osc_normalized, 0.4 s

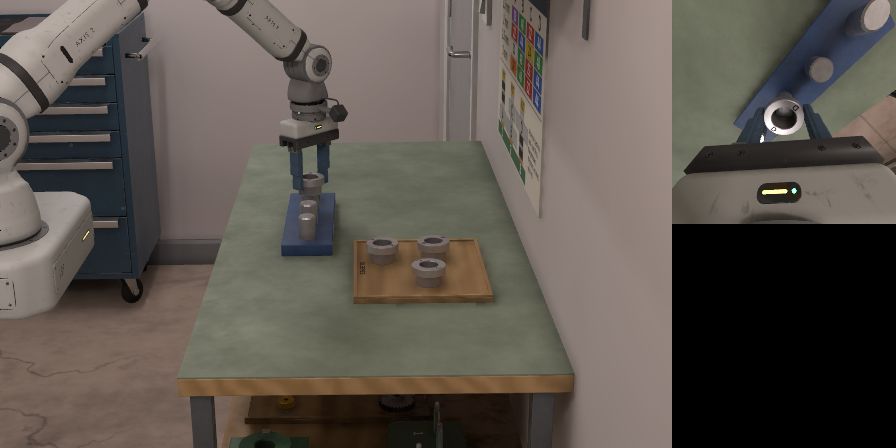R 524 436 84, 0 0 -100, -69 -72 0, 54. Base. Camera 623 -1590 703, -2 94 -33, 100 2 -2

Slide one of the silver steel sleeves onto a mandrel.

[-0.001, 0.000, -0.159, 0.000, 0.000, 0.000, 0.19, 0.000, 0.000, 0.000]
